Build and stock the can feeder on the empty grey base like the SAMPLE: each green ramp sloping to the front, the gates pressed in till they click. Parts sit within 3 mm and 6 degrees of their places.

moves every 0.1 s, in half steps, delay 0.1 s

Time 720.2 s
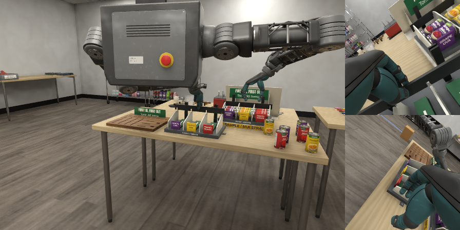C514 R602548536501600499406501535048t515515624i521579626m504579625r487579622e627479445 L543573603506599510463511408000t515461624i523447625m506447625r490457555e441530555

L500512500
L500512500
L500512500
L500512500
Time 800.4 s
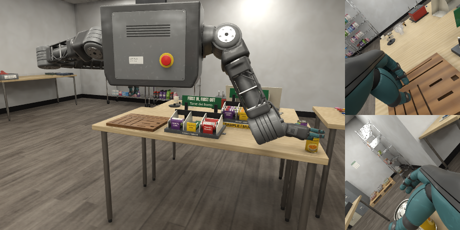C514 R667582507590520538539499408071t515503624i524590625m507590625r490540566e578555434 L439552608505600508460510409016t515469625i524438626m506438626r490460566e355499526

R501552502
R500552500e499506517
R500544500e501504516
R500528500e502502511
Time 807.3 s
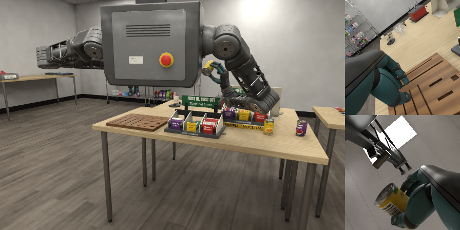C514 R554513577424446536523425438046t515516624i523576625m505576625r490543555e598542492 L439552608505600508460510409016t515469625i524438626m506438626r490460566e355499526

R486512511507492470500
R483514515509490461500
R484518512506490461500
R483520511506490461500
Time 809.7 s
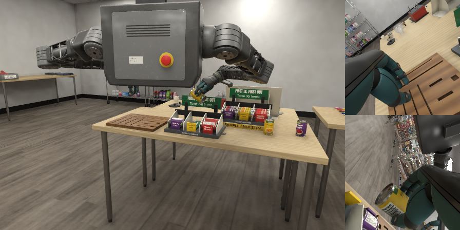C514 R540552583440579509455476414045t514516624i523576625m505576625r490543555e601512519 L439552608505600508460510409016t515469625i524438626m506438626r490460566e355499526

R488536503508492460500
R485534502508492460500
R487536501508492460500
R487536501507492462500
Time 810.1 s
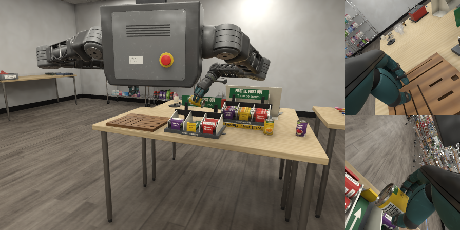C514 R538559584460591511455491411045t514516624i523576625m505576625r490543555e599510522 L439552608505600508460510409016t515469625i524438626m506438626r490460566e355499526

R488538503507492462500
R489538502506494468500
R491540501504494476500e480494517
R496542500501498487500t503548481m501477491
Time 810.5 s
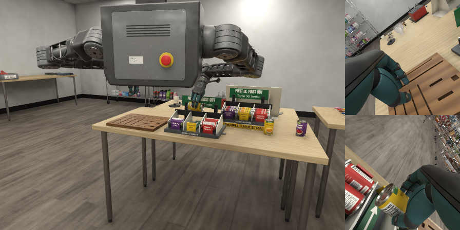C514 R537568584482597514459505409045t514516624i523576625m505576625r490543555e594508526 L439552608505600508460510409016t515469625i524438626m506438626r490460566e355499526

R498538501
R500524500
hold
R501500502t508547482
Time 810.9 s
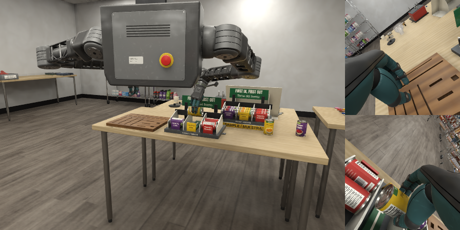C514 R536574584486598514460507408045t510516624i524576625m508577625r490543555e592509527 L439552608505600508460510409016t515469625i524438626m506438626r490460566e355499526

hold
hold
R499500498501504502500
R499500498501510502500t509547482m498475491
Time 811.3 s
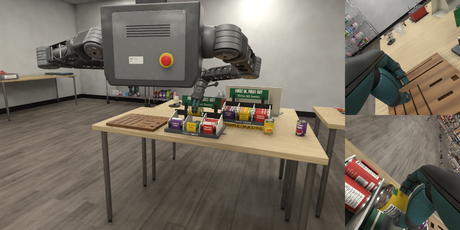C514 R536574585486598514460507409045t511516624i524576625m508577625r490543555e592509527 L439552608505600508460510409016t515469625i524438626m506438626r490460566e355499526

R501500497501512502500
R499500498499512503500
R499500498t509548482
hold
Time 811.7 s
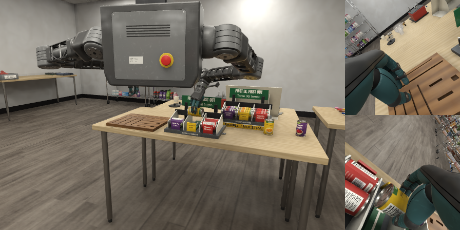C514 R536575584485598515453507412045t513516624i524576625m508577625r490543555e594510526 L439552608505600508460510409016t515469625i524438626m506438626r490460566e355499526

hold
hold
R498498501500492500500
R497496502501484502500
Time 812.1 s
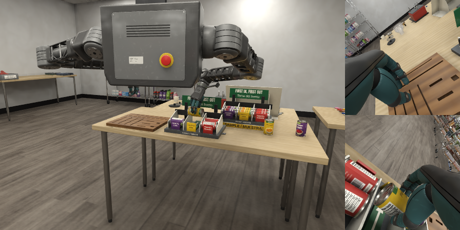C514 R536575584485598515453507412046t516515625i523576625m507576625r490543555e594510525 L439552608505600508460510409016t515469625i524438626m506438626r490460566e355499526

R497496502501486502500
hold
hold
hold
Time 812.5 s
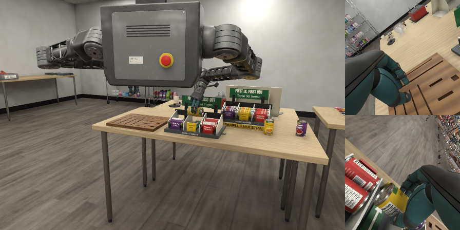C514 R536574584483598514460507409046t516515625i523576625m507576625r490543555e592509527 L439552608505600508460510409016t515469625i524438626m506438626r490460566e355499526

hold
R500500500500496500500
R500502500500492500500t504548481i498475494m498477491
R498512501
R498522501
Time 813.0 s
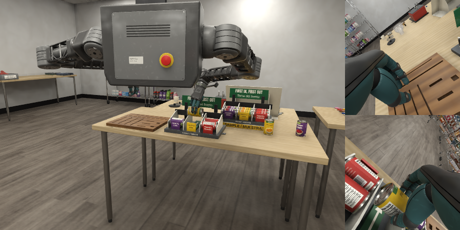C514 R535575584483598514463507407046t516516625i524577626m506576625r490543555e591510527 L439552608505600508460510409016t515469625i524438626m506438626r490460566e355499526

R500536500
R503544501
R500548500
R500548500
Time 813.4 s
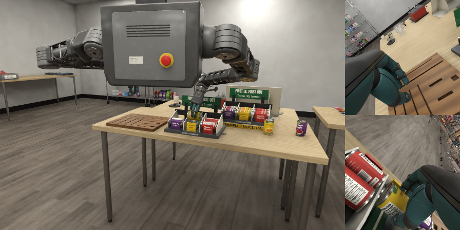C514 R536583584483598514463506407046t516516625i524577626m506576625r490543555e589513527 L439552608505600508460510409016t515469625i524438626m506438626r490460566e355499526

R500540500
R500530500
R500514500
R500504500
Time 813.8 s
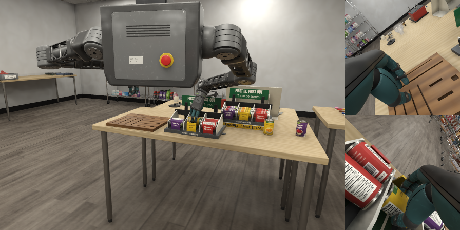C514 R535590584483598514463506407046t516516625i524577626m506576625r490543555e587515527 L439552608505600508460510409016t515469625i524438626m506438626r490460566e355499526

hold
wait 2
Rt501526494i499487497m500488496
Rt500499500i500499500m500499500
Rt500498500i500502500m500502500
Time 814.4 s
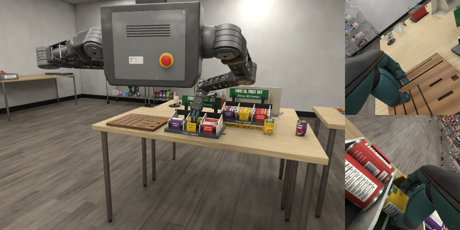C514 R535590584483598514463506407047t516515625i524577625m507576625r490543555e587516527 L439552608505600508460510409016t515469625i524438626m506438626r490460566e355499526

R500500500t500497500i500504500m500504500
Rt500491499i500510500m500510500r500499503
Rt500494500m500508500r500499505
Rt500498500i500503500m500502500r500499505
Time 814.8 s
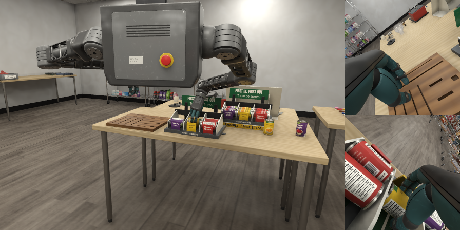C514 R535590584483598514463507407061t516508624i524585626m507584626r490542557e587516527 L439552608505600508460510409016t515469625i524438626m506438626r490460566e355499526

Rt500503500r500499505
Ri500497500r500499505
Rr500499504
R500480500i500498500m500499500r500499503
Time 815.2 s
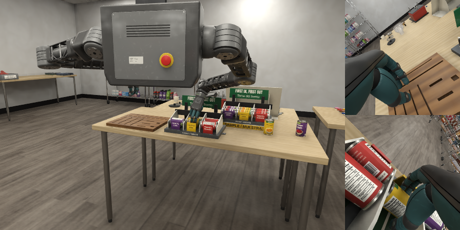C514 R535590584483598514463506407060t516509624i524585626m507584626r490541564e587516527 L439552608505600508460510409016t515469625i524438626m506438626r490460566e355499526

R500442500
R515422498500496493500t499494500i500506500m500506500
R540436492503492482500
R559466482503486470500
